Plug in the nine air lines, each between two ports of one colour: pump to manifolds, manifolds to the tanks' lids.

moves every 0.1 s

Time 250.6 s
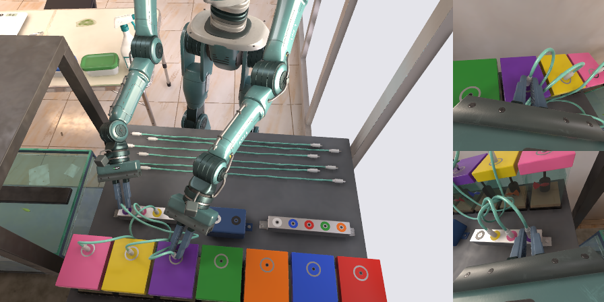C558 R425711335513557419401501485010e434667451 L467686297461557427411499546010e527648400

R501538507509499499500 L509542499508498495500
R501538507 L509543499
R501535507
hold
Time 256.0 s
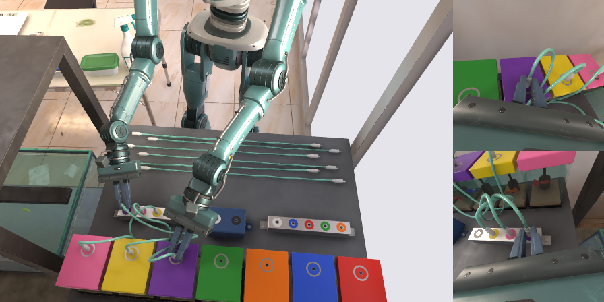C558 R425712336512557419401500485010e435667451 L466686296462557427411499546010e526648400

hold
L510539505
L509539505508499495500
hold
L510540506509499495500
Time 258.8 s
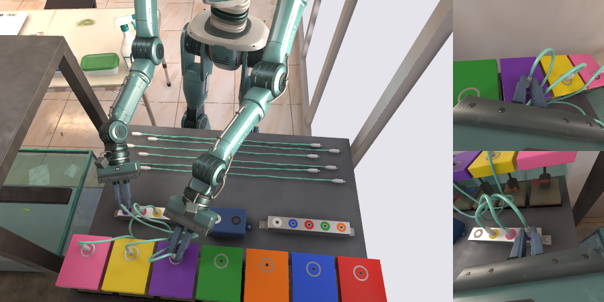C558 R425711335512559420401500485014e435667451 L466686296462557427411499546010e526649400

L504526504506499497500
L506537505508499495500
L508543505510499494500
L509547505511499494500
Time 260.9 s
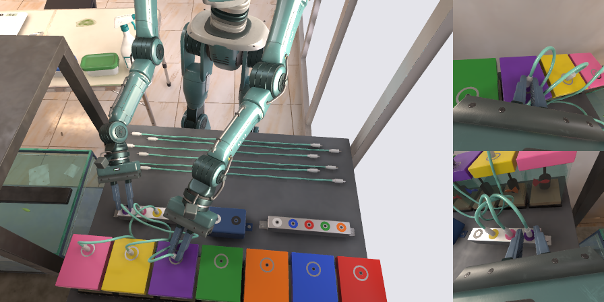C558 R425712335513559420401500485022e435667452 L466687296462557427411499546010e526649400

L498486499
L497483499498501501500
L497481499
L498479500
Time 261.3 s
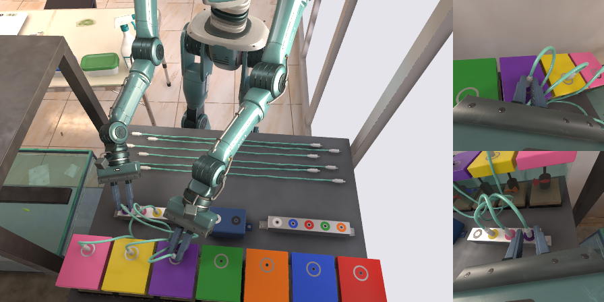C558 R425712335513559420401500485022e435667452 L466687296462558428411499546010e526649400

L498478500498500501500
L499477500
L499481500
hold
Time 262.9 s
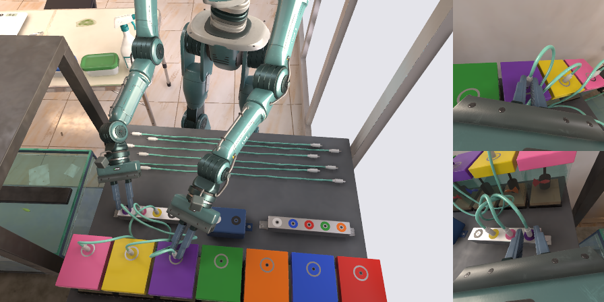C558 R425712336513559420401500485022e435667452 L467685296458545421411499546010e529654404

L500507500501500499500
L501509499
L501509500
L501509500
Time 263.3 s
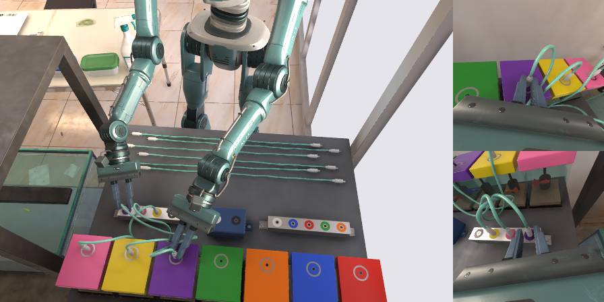C558 R425712336513558420401500485022e435667452 L467686297458545421411499546010e528654404

L501509499502499499500
hold
hold
L501505500501500499500
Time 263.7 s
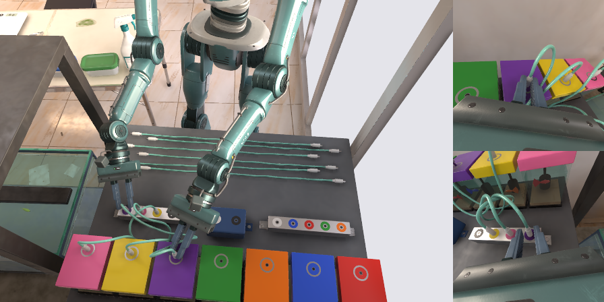C558 R425712336513558420401500485022e435667452 L467686297459545421411499546010e528654404

L502503501
L502505501
L502508501
L502509501502500499500
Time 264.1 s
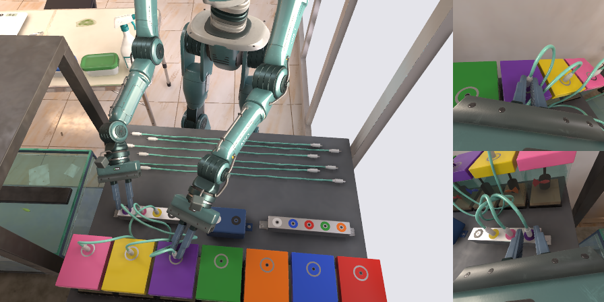C558 R425712336513558420401500485022e435667452 L467686297458545421411499546010e528654404

hold
hold
hold
L503515501503499498500
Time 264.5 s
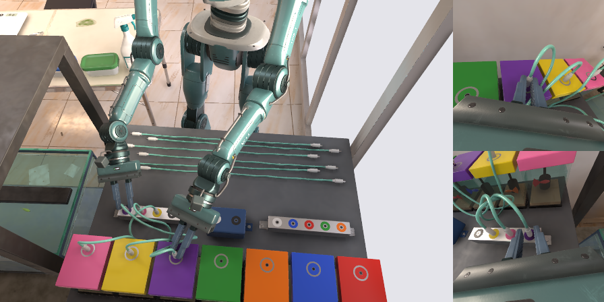C558 R425712336513558420401500485022e435667452 L467686297458544421411499546010e529654404

L503521502504499497500
L504527503505499496500
L505532503507499496500
L506537504508499496500
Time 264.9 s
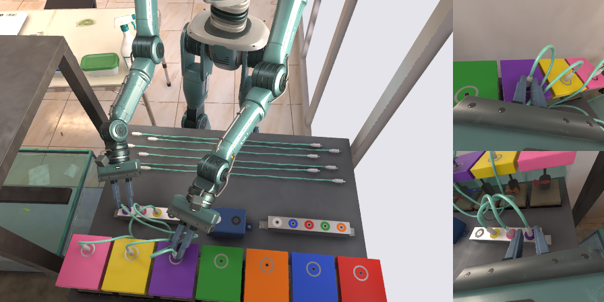C558 R425711336512558420401500485022e435667452 L467687297459544420411499546010e527654404

L507540504509499495500
L507541504
L507541504
L507537505509499495500
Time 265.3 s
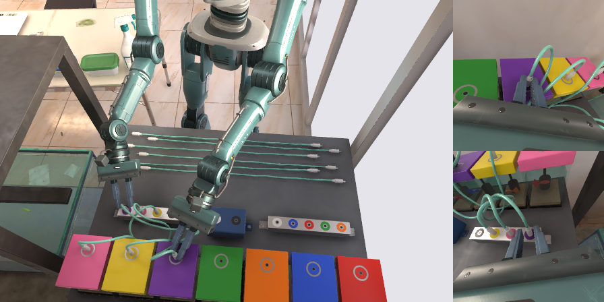C558 R425711336512558420401500485022e435667452 L467688297459544420411499546010e527653403

L507535505
L506527504507499496500
L504516503504500498500
L502506501502500499500
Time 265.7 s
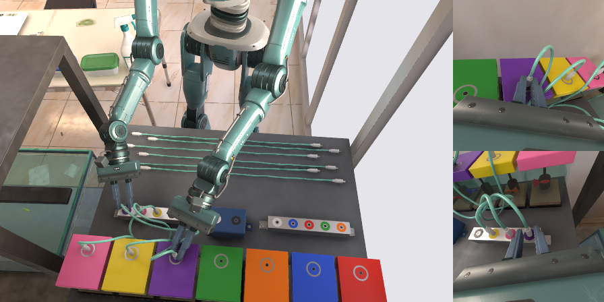C558 R425712336513558420401500485022e435667452 L467688296459545421411499546010e528654404

L501497501500501500500
L500495500
hold
hold
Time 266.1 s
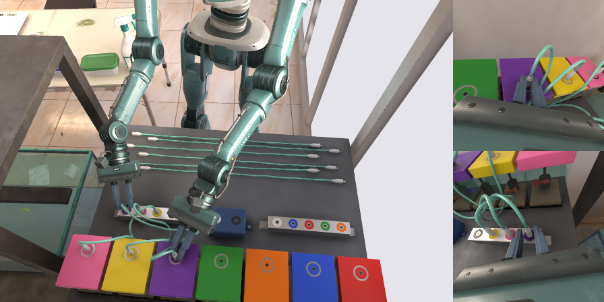C558 R425712335513559420401500485022e435667452 L466688296458545421411499546010e528654404

hold
L500499501500500500500
hold
hold
hold
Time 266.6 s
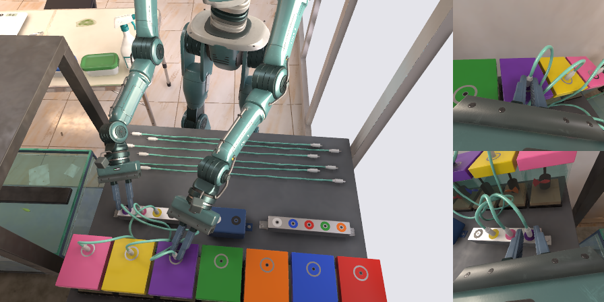C558 R425712335513559420401500485022e435667452 L466688296458546421411499546010e528654404

hold
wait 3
L500499500500500500512
hold
L500501501
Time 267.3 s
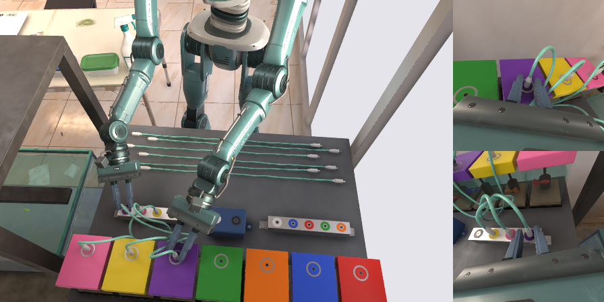C558 R425712336513558420401500485022e435667452 L466687296458545421411499546022e528654404

hold
hold
R499492506498500500500 L504496507
R498481516 L510488518500501499500
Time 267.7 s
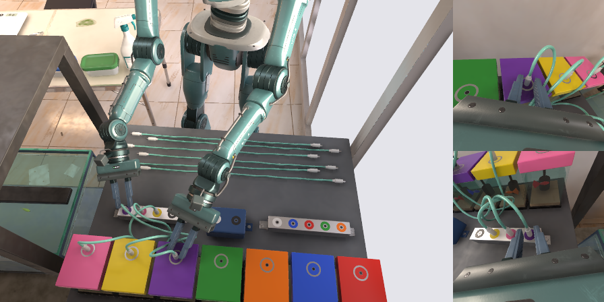C558 R425711336512558419401500485022e436668453 L467687297458546421411499546022e529655405

R499468522501498503500 L514482529502503495500
R499455520505495506500 L513481535505506489500
R499452516508493508500 L511484536507507486500
R498455515510492510500 L510487536508508484500
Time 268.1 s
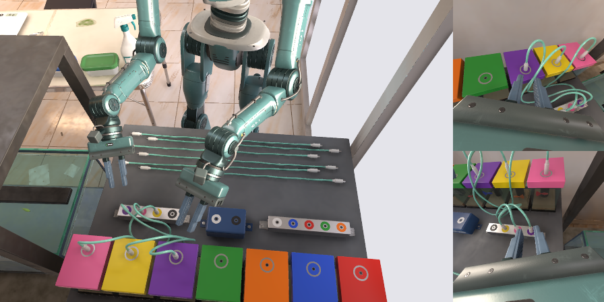C558 R424694344513563423402494479022e436671458 L472680311460555427415507552022e539663410

R499466515511490512500 L509490535509509484500
R499479514512489512500 L510492533509509484500
R498491513512489512500e489493490 L511496531508509484500
R497498513512490513500 L512499531508509484500
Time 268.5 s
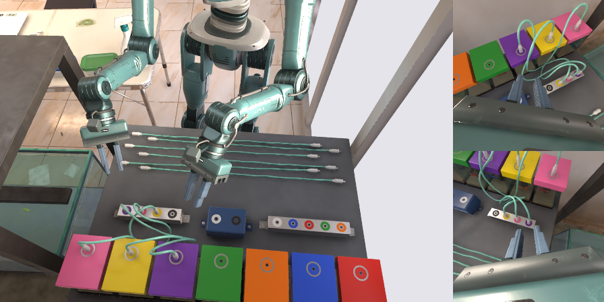C558 R423684350511576436409482464022e431669454 L476676325465572440425518564022e545662409

R498502514512490513500 L513503530509508484500
R497504513512490513500 L514506529509508484500
R496507513512489512500 L515509528509509484500
R497509513512489512500 L515512526509509484500
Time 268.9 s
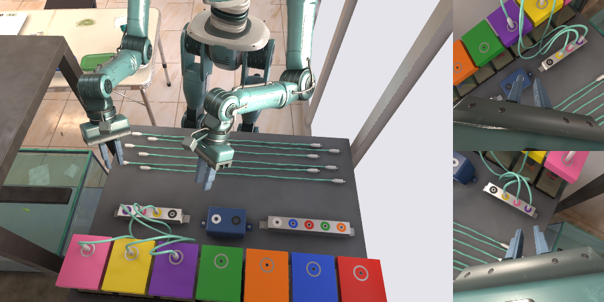C558 R421686357503588453422473444022e426666452 L483679339478587455441525577022e548661408

R497509513512490512500 L515515525509508484500
R497510513512490512500 L517518525508508484500
R496509513512490513500 L518520525508508484500
R496509513512490513500 L517522524509508484500
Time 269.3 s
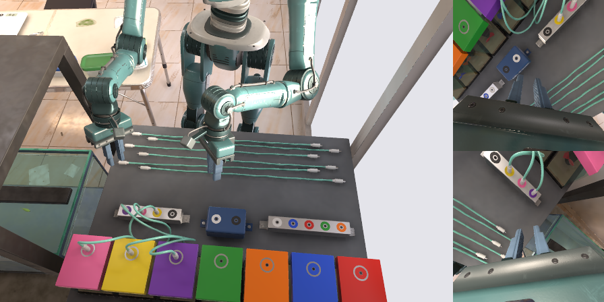C558 R420690362491594468436470429022e423664450 L490686350494594467457527586022e551661408

R496509513512490512500 L517522524509508484500
R496509513512490512500 L518522523508508485500
R496507511510491510500 L515518519507507487500
R497504507507494507500 L511513514505505491500
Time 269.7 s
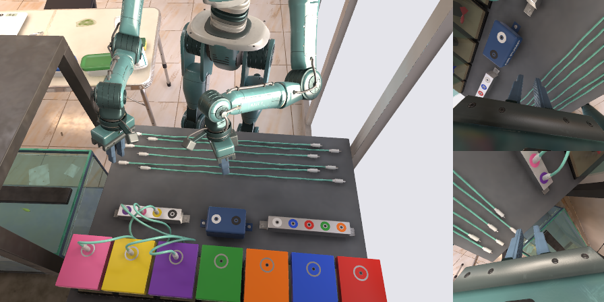C558 R418693367481596480450473418022e420663449 L496694358509597477470525592022e552662408

R498502504504496505500 L506507508503503494500
R500502502502498503500 L503504505502502497500
hold
hold
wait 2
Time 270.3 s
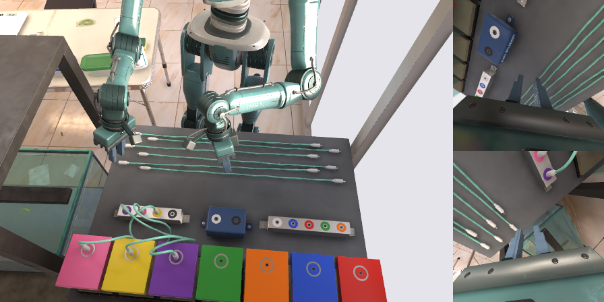C558 R417694368476596483455474415022e420662449 L497696360514597480475523594022e553662409

Le492508509
Le484515518
L500501500e479517522
Le478515521
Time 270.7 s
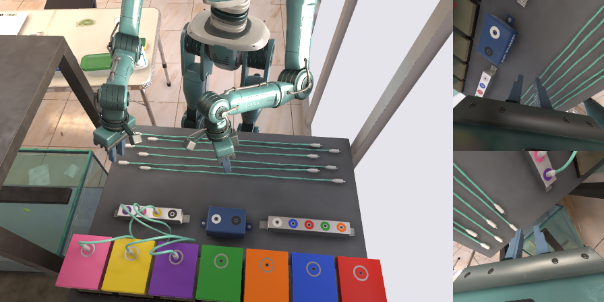C558 R418694368477596483454474415022e420662449 L497696360513597480475523594022e547666414

L501500500e477513521
L501500500e481509517
Le490504509
hold
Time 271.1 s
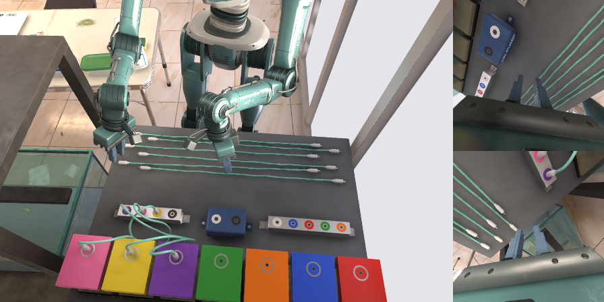C558 R418694368477596483454474415022e420662449 L497696360513597480475523594022e540670421

hold
hold
B500502504
B501508514
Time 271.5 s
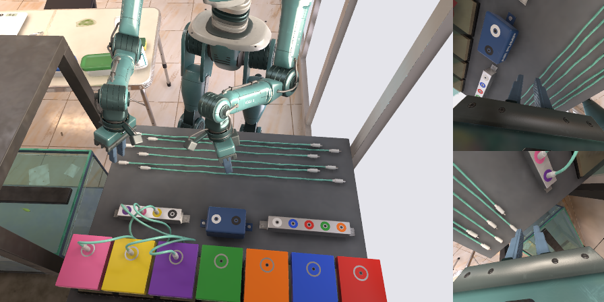C558 R419694367477596483455474415022e420662448 L499696360514597480474523594022e540670421

B503516528
L502501499500499500500 B504523541
B505529551
L500500500500500500500 B505532556
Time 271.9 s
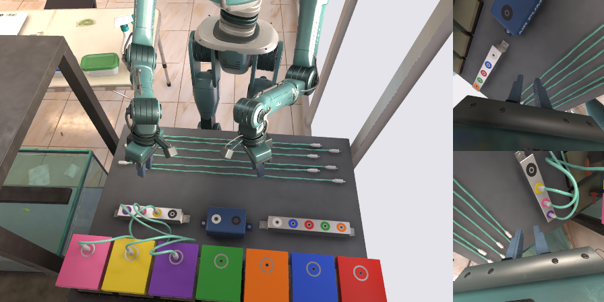C558 R444694354479596480466474410022e433662436 L524696357517597482462523590022e555670422

B505534560
B505532558
B505530554
B504525545
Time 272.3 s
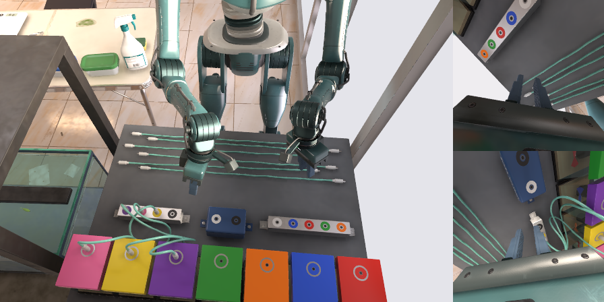C558 R479694341483596477481474405022e455662420 L558696357519597485448523582022e578670427

B503519534
B502511520
hold
hold
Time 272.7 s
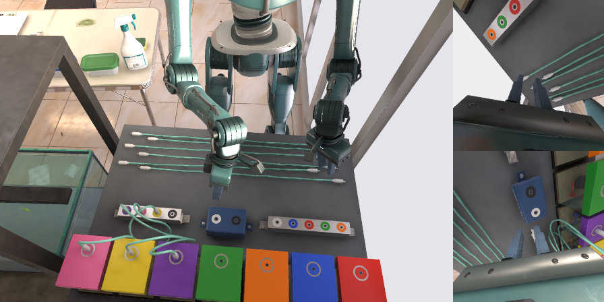C558 R490694338484596476486474405022e465662415 L568696358520597486444523580022e587670430

hold
hold
hold
hold
hold
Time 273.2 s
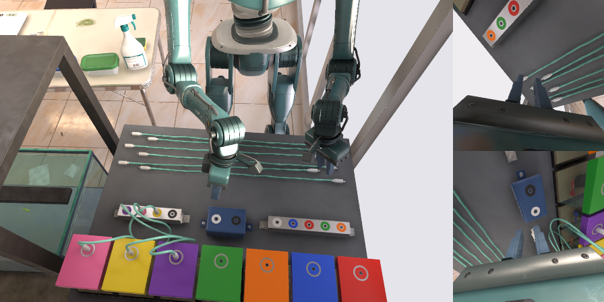C558 R490694339484596476486474405022e465662415 L568696358520597486444523580022e587670430

R490504507502500502500 L503504501502503497500
R478509516504500505500 L506508503504507494500
R467514524505500508500 L509512504506511492500
R461516528506500509500 L510514504508513491500
